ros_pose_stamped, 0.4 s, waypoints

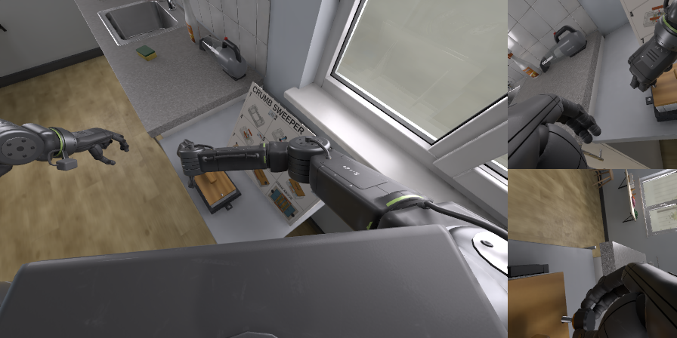R 494 182 89, 47 -24 -85, 49 87 3, 19, tips 13 23 104, 20 55 105, 5 55 105, -8 36 47, -18 36 42. L 424 361 223, 0 0 -100, -90 43 0, 36, tips 12 -15 105, 20 -63 105, 5 -64 105, -8 -34 56, -18 -33 50. Base. Head -5 62. Camera 117 -2 652, 47 -4 -88, -9 -100 0
right_pose: {position: {x: 0.4941, y: 0.1825, z: 0.0888}, orientation: {x: 0.250, y: 0.929, z: -0.057, w: 0.267}}
right_gripper: {position: 0.0191}
right_thumb: {thumb_x: 0.0131, thumb_y: 0.0234, thumb_z: 0.1043}
right_index: {index_x: 0.0202, index_y: 0.0551, index_z: 0.1050}
right_middle: {middle_x: 0.0048, middle_y: 0.0552, middle_z: 0.1049}
right_ring: {ring_x: -0.0082, ring_y: 0.0357, ring_z: 0.0470}
right_little: {little_x: -0.0185, little_y: 0.0356, little_z: 0.0425}
left_pose: {position: {x: 0.4240, y: 0.3607, z: 0.2232}, orientation: {x: 0.536, y: -0.844, z: -0.001, w: 0.001}}
left_gripper: {position: 0.0363}
left_thumb: {thumb_x: 0.0125, thumb_y: -0.0147, thumb_z: 0.1049}
left_index: {index_x: 0.0199, index_y: -0.0633, index_z: 0.1051}
left_middle: {middle_x: 0.0054, middle_y: -0.0638, middle_z: 0.1053}
left_ring: {ring_x: -0.0079, ring_y: -0.0336, ring_z: 0.0556}
left_little: {little_x: -0.0175, little_y: -0.0330, little_z: 0.0502}
base: {forward: 0.0000, left: 0.0000, turn_left: 0.000}
head: {pan: -0.087, tilt: 1.080}

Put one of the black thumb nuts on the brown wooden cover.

right_pose: {position: {x: 0.4932, y: 0.1829, z: 0.0810}, orientation: {x: 0.248, y: 0.931, z: -0.050, w: 0.261}}
right_gripper: {position: 0.0047}
right_thumb: {thumb_x: 0.0142, thumb_y: 0.0345, thumb_z: 0.1012}
right_index: {index_x: 0.0196, index_y: 0.0496, index_z: 0.1031}
right_middle: {middle_x: 0.0054, middle_y: 0.0506, middle_z: 0.1030}
right_ring: {ring_x: -0.0083, ring_y: 0.0354, ring_z: 0.0472}
right_little: {little_x: -0.0182, little_y: 0.0356, little_z: 0.0424}
left_pose: {position: {x: 0.4236, y: 0.3606, z: 0.2227}, orientation: {x: 0.535, y: -0.845, z: -0.002, w: 0.000}}
left_gripper: {position: 0.0373}
left_thumb: {thumb_x: 0.0126, thumb_y: -0.0139, thumb_z: 0.1049}
left_middle: {middle_x: 0.0055, middle_y: -0.0645, middle_z: 0.1053}
left_ring: {ring_x: -0.0080, ring_y: -0.0336, ring_z: 0.0556}
left_little: {little_x: -0.0173, little_y: -0.0330, little_z: 0.0503}
base: {forward: -0.0001, left: -0.0003, turn_left: 0.001}
